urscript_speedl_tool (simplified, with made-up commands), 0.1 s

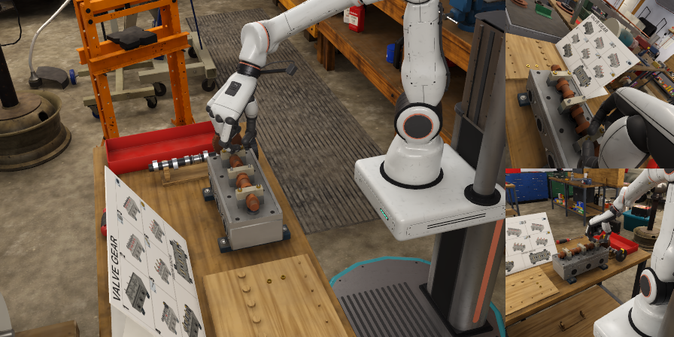R -76 807 1290, 2 100 -1, -65 1 -76, 3, tips 25 49 155, 26 83 157, 9 64 89, -14 61 80, -31 60 73. Base. Camera 958, -3 56 83, 100 5 0

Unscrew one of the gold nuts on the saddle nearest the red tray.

speedl(in_tool([-0.005, -0.001, -0.005, -0.04, -0.02, 1.17]), a=5)
rq_move(249)
set_thumb([0.000, 0.000, 0.000])
set_index([0.000, 0.000, 0.000])
set_middle([0.000, -0.002, 0.019])
set_ring([0.000, -0.017, 0.018])
set_little([0.001, -0.007, 0.027])
set_base([0.000, 0.000, 0.00])
